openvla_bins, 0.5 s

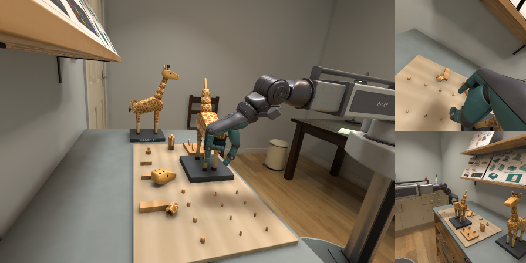R 52 75 537, -14 97 22, -99 -13 -6, 18, tips 15 22 122, 15 73 123, 7 36 87, -9 32 78, -19 32 71. Camera 354, 10 -95 -28

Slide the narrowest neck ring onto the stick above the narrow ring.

106 145 117 148 60 113 49 128 128 128 128 128 128 128 128 128 128 128 128 128 128 128
